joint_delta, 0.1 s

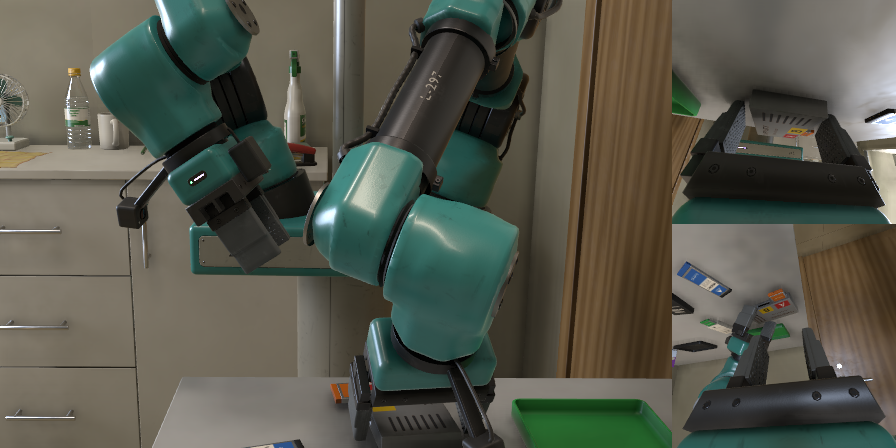R joints -12 39 106 24 33 -95, 577 -77 151, 4 55 -83, -100 7 0, 44. L joints -13 68 68 -5 75 -149, 662 64 23, -50 -10 -86, 18 -98 1, 87. Camera 1297 6 345, -97 -2 -23, -2 100 1

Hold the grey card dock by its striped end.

L499497498501505500500
